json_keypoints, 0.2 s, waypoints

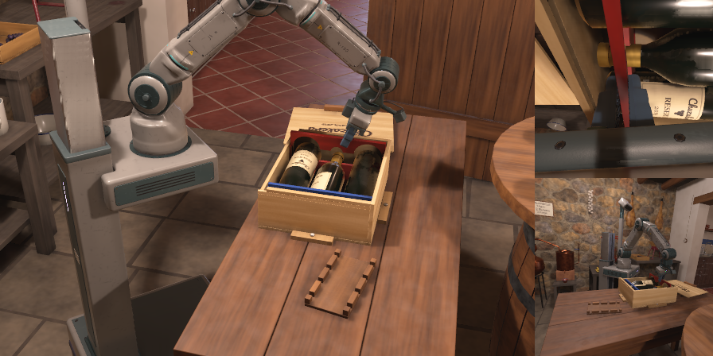R 477 -262 128, -16 38 -91, -69 -70 -17, 8. Base. Camera -449 -1513 913, 42 76 -50, 87 -48 0
{"arm": {"points": [496.6, -307.4, 237.0, 487.0, -252.4, 129.9, 467.5, -272.1, 125.3]}, "base": [0.0, 0.0, 0.000]}

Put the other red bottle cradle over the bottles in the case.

{"arm": {"points": [502.7, -301.2, 235.4, 485.8, -254.5, 125.7, 471.7, -269.0, 123.6]}, "base": [-0.1, 0.0, 0.000]}
